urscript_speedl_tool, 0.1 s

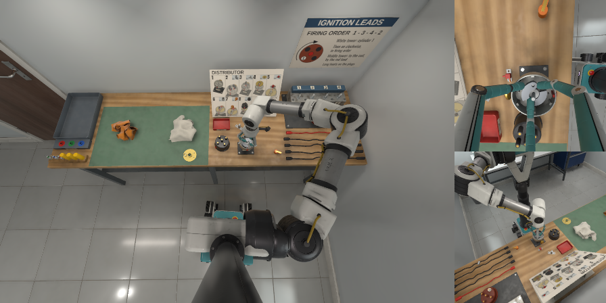R 120 1021 459, 4 100 6, -54 7 -84, 27, tips 0 -19 199, 18 11 200, -17 11 199. Base. Camera 1921, 0 93 36, 100 0 0

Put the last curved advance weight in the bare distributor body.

speedl(in_tool([-0.004, 0.007, -0.001, 0.21, -0.02, 0.00]), a=5)
rq_move(214)
set_thumb([0.000, -0.021, 0.001])
set_index([0.011, 0.011, -0.009])
set_middle([-0.010, 0.001, -0.010])
set_base([0.000, 0.000, 0.00])
